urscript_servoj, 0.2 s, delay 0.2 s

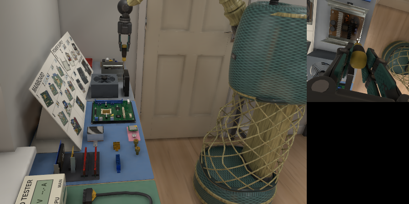R joints 141 0 1 94 -1 -47 91, 801 -209 216, 0 0 -100, -100 -2 0, 28. Torso joints 579. Base. Camera 808 1332 638, -12 -88 -45, -99 10 7
servoj([2.4604, -0.0031, 0.0231, 1.6399, -0.0195, -0.8248, 1.5887])
rq_move(190)
set_torso([0.579])
set_base([0.000, 0.000, 0.0000])

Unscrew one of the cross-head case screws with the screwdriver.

servoj([2.4528, -0.1794, -0.1497, 1.6397, 0.2974, -0.8545, 2.2630])
rq_move(255)
set_base([0.000, 0.000, 0.0003])
